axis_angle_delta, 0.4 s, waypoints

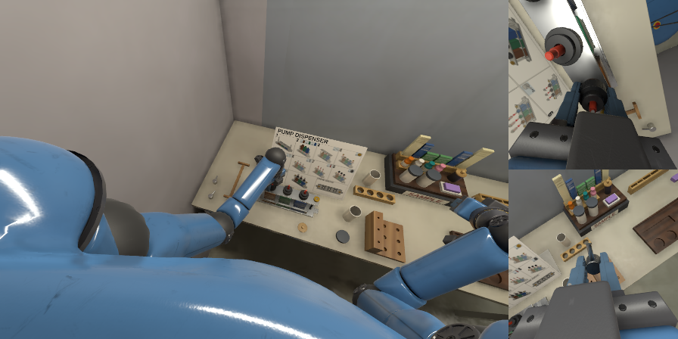R 469 -486 1223, 64 -30 -71, -42 -91 0, 23. L 514 69 943, 0 -2 -100, -80 60 -1, 40. Base. Head 18 58. Camera 95 21 1753, 50 16 -85, 31 -95 0

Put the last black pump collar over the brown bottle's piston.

right position: 0.0 0.0 0.0; gripper: 1.4
left position: 0.0 0.1 -0.2; rotation: 0.01 0.00 -1.00 48.3; gripper: 3.4
base: 0.0 0.0 0.0
head: -0.1 0.0
